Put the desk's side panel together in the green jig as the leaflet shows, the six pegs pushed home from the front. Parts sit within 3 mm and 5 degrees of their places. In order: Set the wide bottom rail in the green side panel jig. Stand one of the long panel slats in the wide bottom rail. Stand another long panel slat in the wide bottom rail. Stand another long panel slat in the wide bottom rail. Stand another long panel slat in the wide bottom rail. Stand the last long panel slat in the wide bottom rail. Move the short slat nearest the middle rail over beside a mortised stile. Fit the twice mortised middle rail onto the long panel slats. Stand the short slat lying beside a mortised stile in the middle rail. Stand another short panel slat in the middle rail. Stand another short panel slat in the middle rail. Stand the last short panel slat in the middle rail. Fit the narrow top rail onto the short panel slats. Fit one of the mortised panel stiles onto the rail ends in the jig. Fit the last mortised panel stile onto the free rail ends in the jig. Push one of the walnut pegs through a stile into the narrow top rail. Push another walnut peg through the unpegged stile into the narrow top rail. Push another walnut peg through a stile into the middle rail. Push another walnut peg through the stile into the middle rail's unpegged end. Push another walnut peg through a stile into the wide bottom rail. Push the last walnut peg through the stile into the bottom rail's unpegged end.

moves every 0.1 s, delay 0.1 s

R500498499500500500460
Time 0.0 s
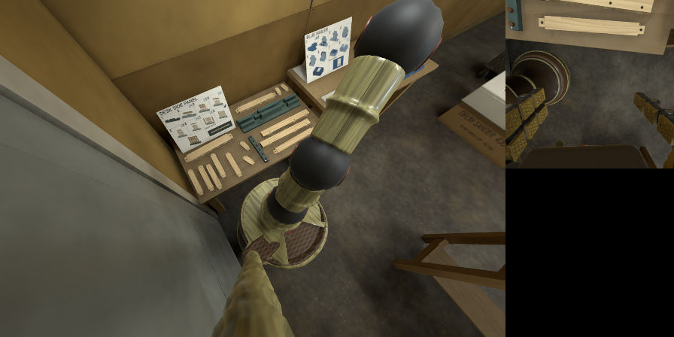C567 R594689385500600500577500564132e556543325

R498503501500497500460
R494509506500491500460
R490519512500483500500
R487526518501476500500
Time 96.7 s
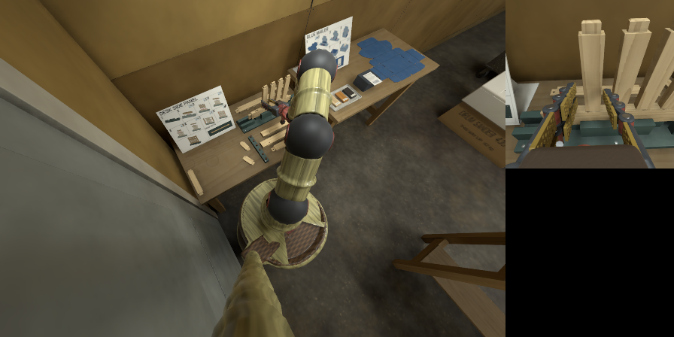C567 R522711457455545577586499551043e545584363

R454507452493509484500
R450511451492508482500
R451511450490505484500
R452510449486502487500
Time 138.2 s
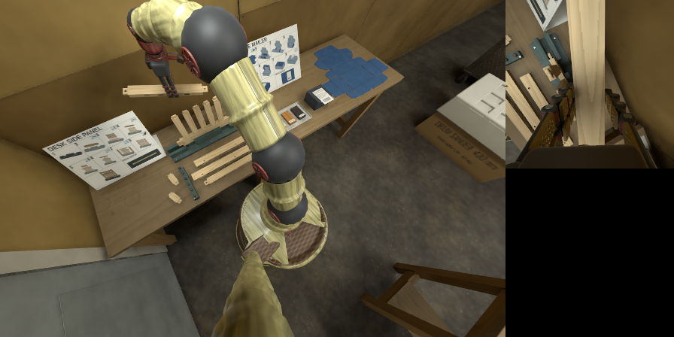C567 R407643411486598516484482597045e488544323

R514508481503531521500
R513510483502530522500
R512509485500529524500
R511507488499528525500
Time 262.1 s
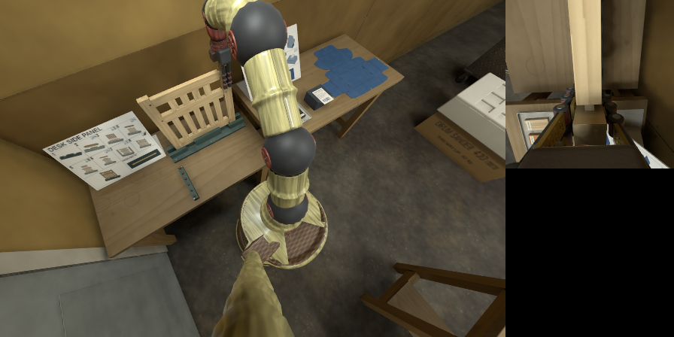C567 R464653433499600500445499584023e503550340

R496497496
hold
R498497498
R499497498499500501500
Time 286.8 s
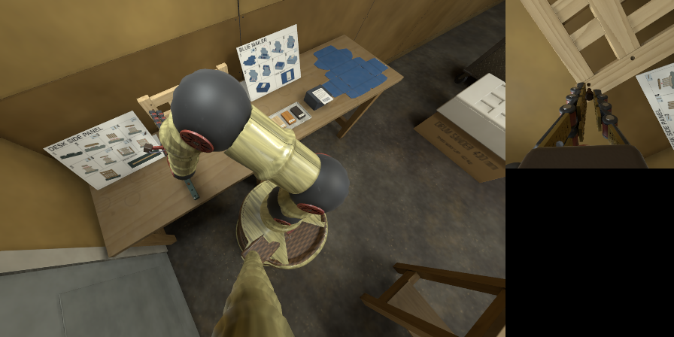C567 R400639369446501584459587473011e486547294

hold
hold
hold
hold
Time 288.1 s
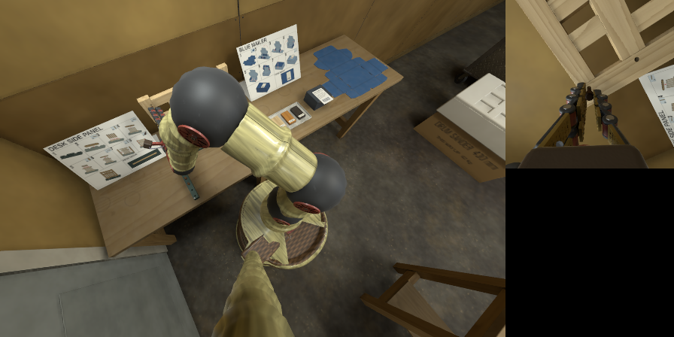C567 R399639373445500584458587472011e485548296

R499498504
R499498504
R498498505
R498498505
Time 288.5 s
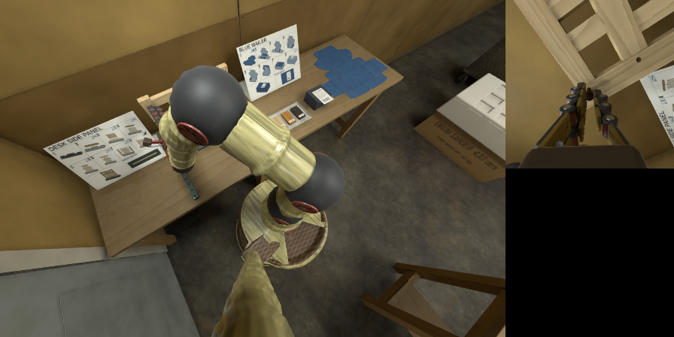C567 R397639374444500583459587472011e485548297

R498498505
R499498504
R499498504
R498498504
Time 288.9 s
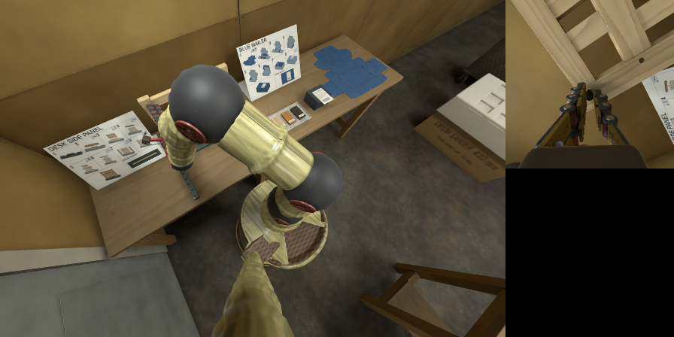C567 R396639377445500583459587472011e484549298

R498498505
R498498505
R499498505
R499498504
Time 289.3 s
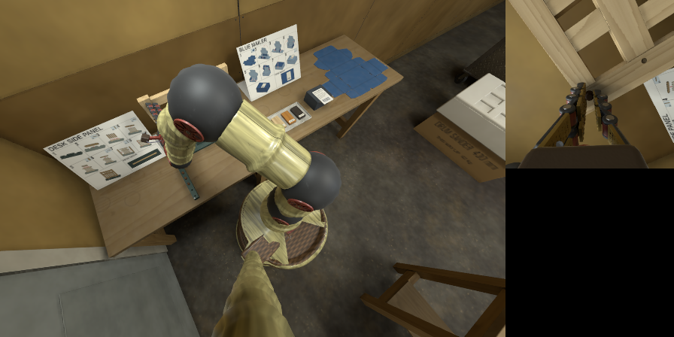C567 R395639379444500583459587472011e483549299

R499498504
R499498505
R499498504
hold
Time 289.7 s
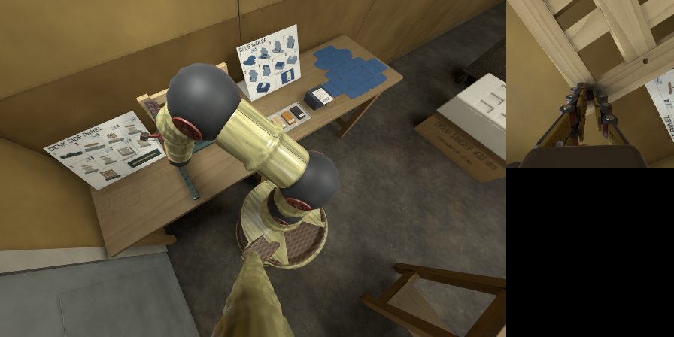C567 R394639380444500583459587472011e483550300

R502498499
R503498497
R504498496
hold
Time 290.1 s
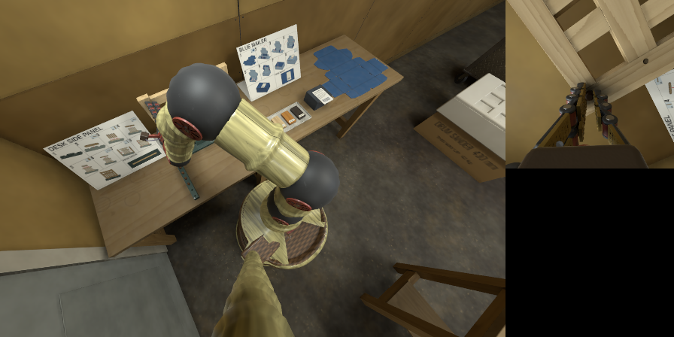C567 R394639380444500583459587472011e483550300

hold
hold
R501498500500500500510
R502498500500500500509
hold
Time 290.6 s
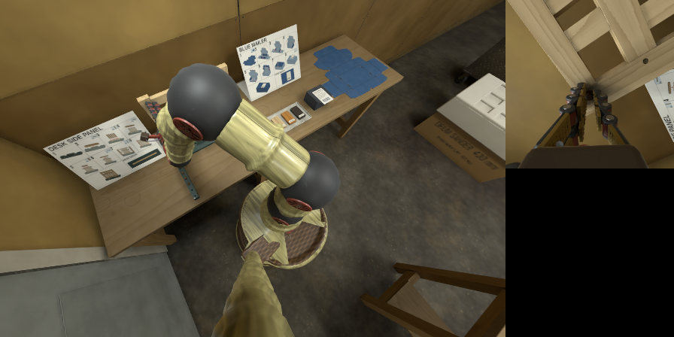C567 R394639380444500583459587472011e483550299

hold
hold
R501499500
R502499499
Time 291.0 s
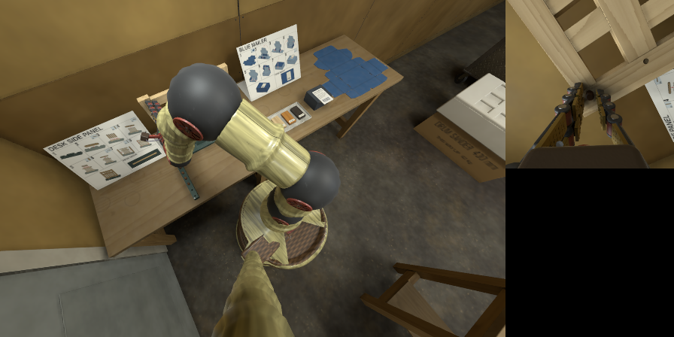C567 R394639380444500583459587472020e483549299

R506498492
R512499483500501500504
R517505473497504497500
R518514468494509492500
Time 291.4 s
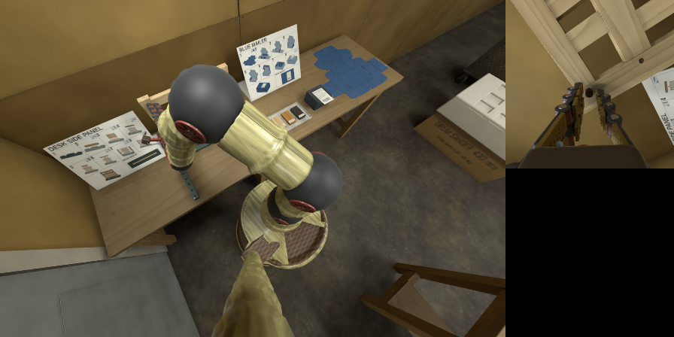C567 R396639377445501583459587472020e484549297

R514527470488515486500
R509539473482519482500
R505545474477520482500
R506547472474520482500
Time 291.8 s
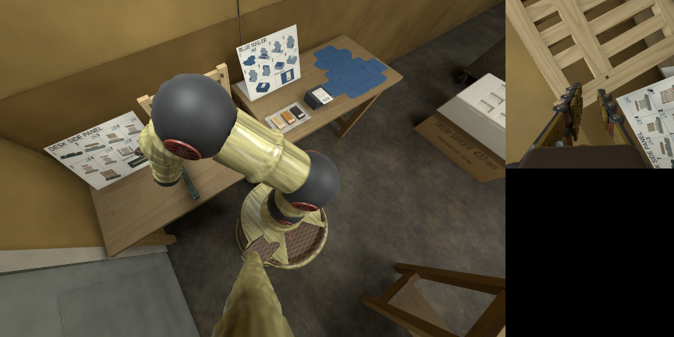C567 R402652364467527591470588463024e481546290

R508546472472521485500
R508546471471521488500
R507546470470521492500
R507546470469521495500
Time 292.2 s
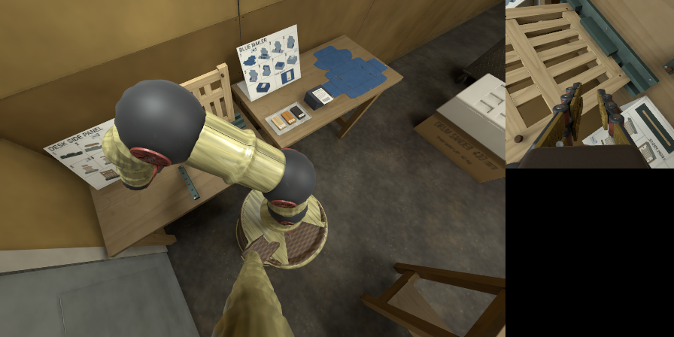C567 R405669354497559581473578443024e471546288

R506546470469522499500
R506546470469522503500
R505545470471522508500
R505544471473523512500
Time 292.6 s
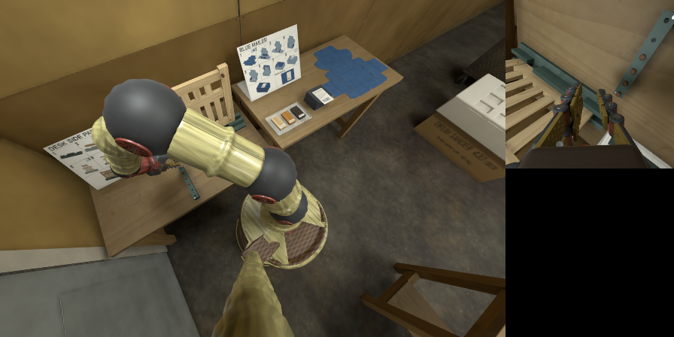C567 R408691340520588542451546426024e463551294

R505542472476523515500
R504538475480521516500
R503534480485518515500
R502530485490514513500
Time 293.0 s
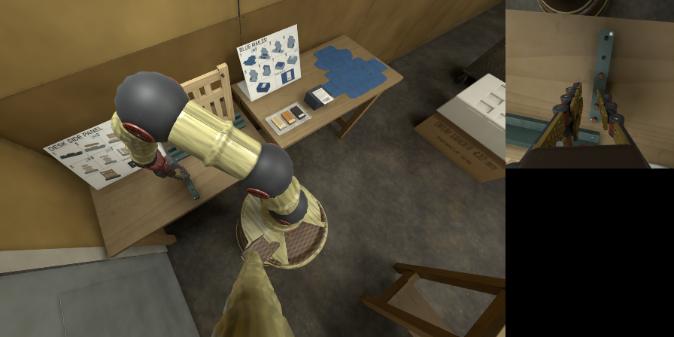C567 R409708328510599508424513437024e461554302

R501524492494509508500
R501517497497504504500
R500508500
R501502500
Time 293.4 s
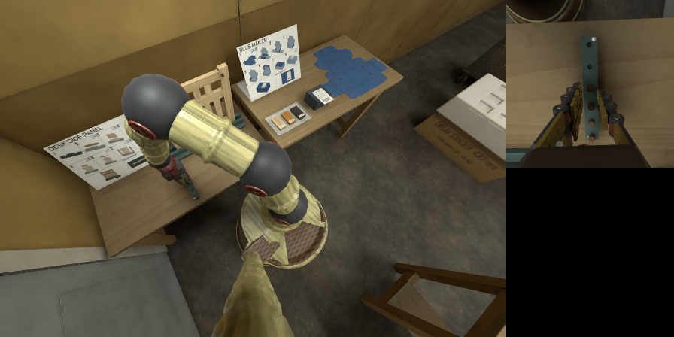C567 R409718325501600500416501445024e460558306

hold
hold
hold
R501507499
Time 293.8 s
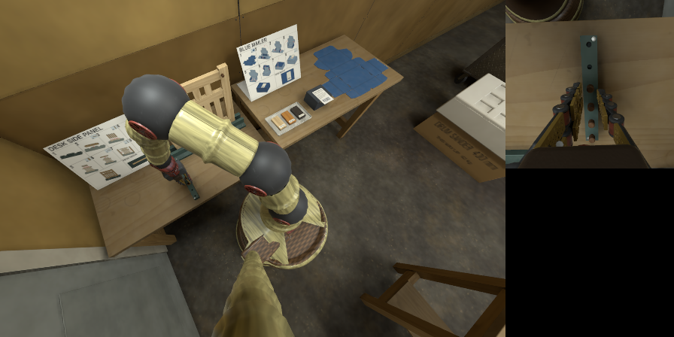C567 R409718326500600500416501445024e459559306

R501516498500501501500
R501520498
R500515499
R501507500
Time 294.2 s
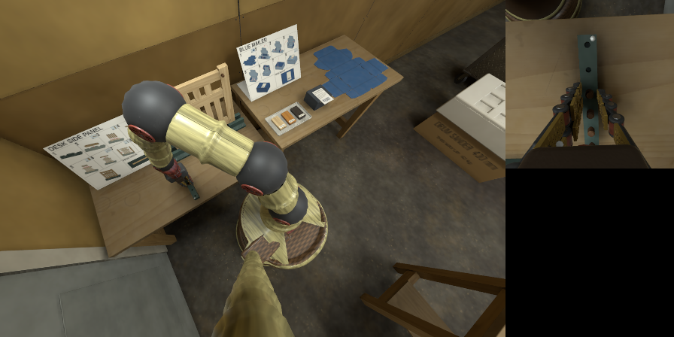C567 R409725325500600500416500446024e457562307

hold
hold
R501498499500500500476
hold
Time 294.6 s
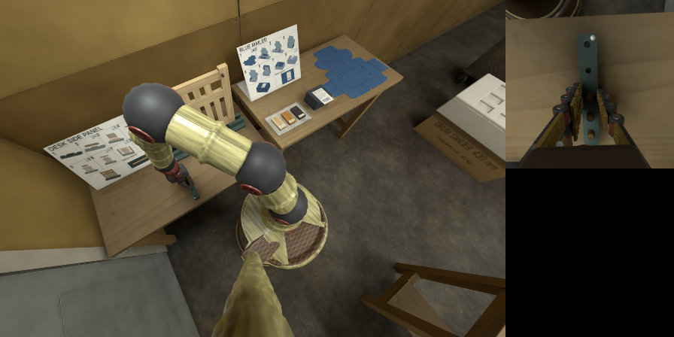C567 R409726325500600500416500446024e455564307

hold
hold
hold
hold
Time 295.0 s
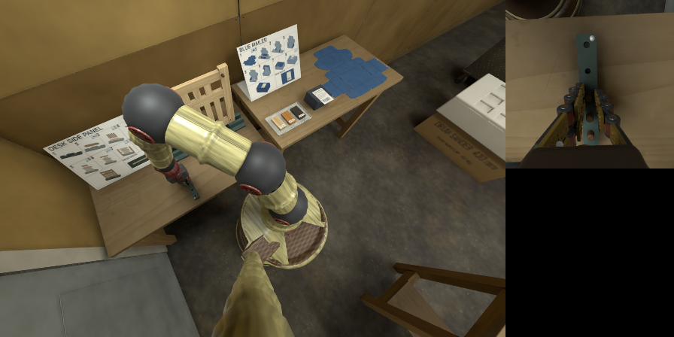C567 R409726325500600500416500446013e455564307

hold
hold
hold
hold
R502488500
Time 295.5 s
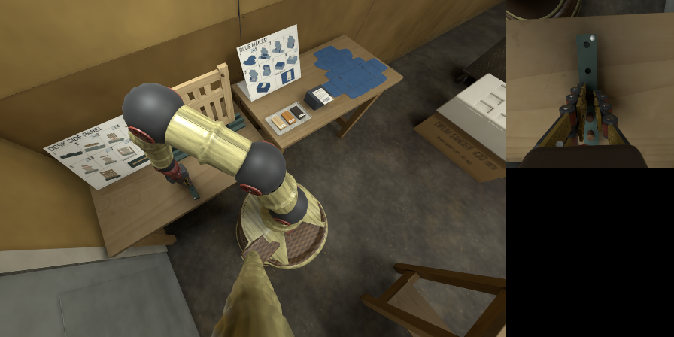C567 R409726325500600500416500446011e455564307

R502476501500500501500
R501463504501502505500
R501457508503504509500
R500457515506510518500
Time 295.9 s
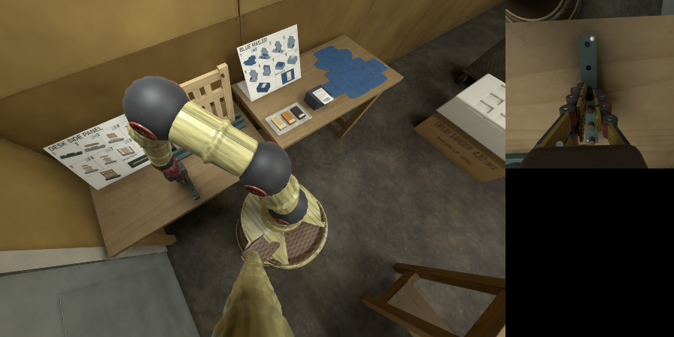C567 R410720325499600501416499446011e461558306

R499462521509515526500
R499465526510518531500
R498465526510518532500e530486495
R499464526511516532500e521493497
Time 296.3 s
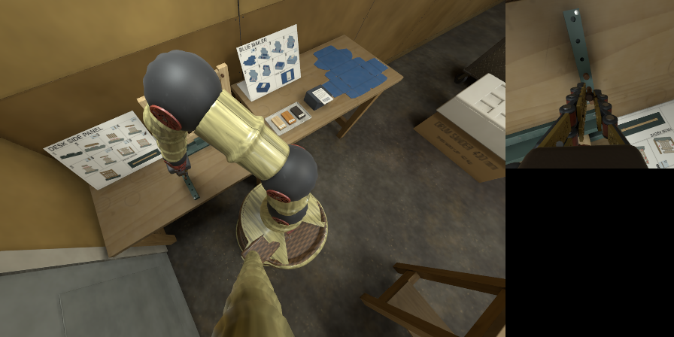C567 R408702333466593515411474461011e477546302

R499464527514515532500e511499497
R500464528521514528500
R500463528527514523500
R501462528532514516500
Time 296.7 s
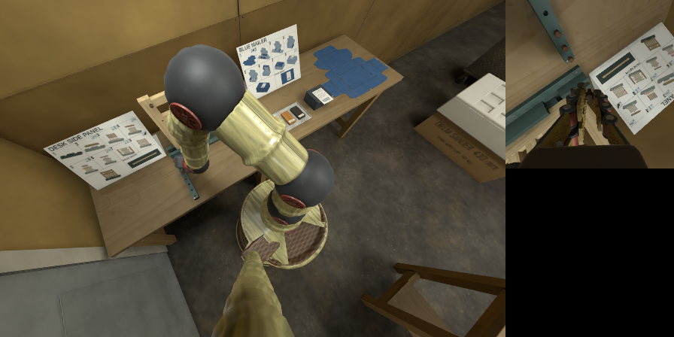C567 R406688344437565541423444471011e484545300

R501463527535515511500
R501465527534515508500
R500468527532514508500
R495474529525509508500
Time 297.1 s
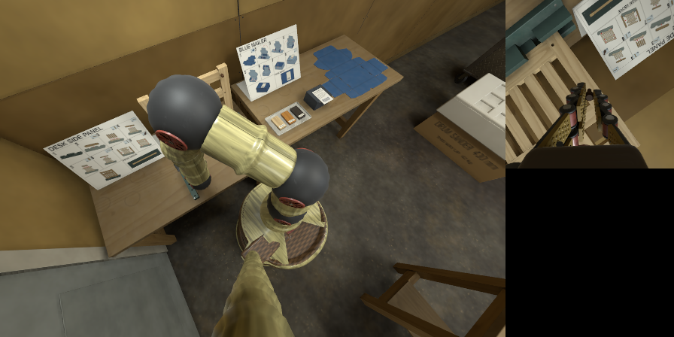C567 R407673356440527575426446460011e474553297

R490482530517505508500
R489490526509502506500
R492496517
R496498507
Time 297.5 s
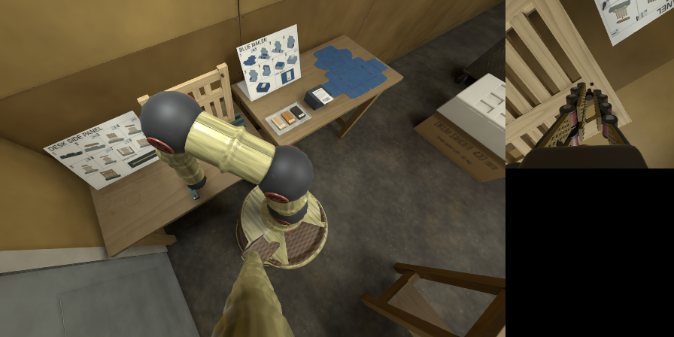C567 R404665367445501584427450453011e465563302

R499499501
hold
hold
hold
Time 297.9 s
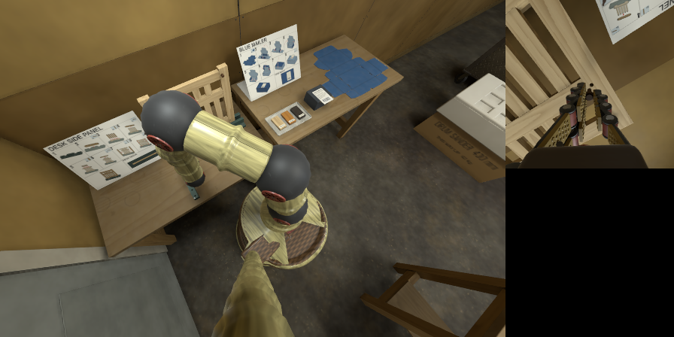C567 R402665370446500584427450453011e464564303

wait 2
R501498500
R500498502
R498497503
R498497504
